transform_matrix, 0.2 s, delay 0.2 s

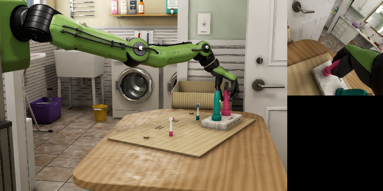R 582 -662 966, 1 -2 -100, 41 -91 2, 17, tips 14 30 124, 23 62 125, 6 62 125, -10 43 56. Base. Camera -1012 -1076 1292, 88 43 -19, 44 -90 -1
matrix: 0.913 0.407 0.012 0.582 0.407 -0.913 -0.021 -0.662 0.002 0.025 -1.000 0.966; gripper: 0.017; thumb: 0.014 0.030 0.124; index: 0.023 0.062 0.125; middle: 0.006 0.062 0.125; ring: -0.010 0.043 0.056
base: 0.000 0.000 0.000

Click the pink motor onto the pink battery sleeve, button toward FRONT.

matrix: 0.914 0.406 0.007 0.579 0.406 -0.914 -0.015 -0.659 0.000 0.016 -1.000 0.955; gripper: 0.002; thumb: 0.018 0.061 0.112; index: 0.021 0.048 0.119; middle: 0.005 0.046 0.118
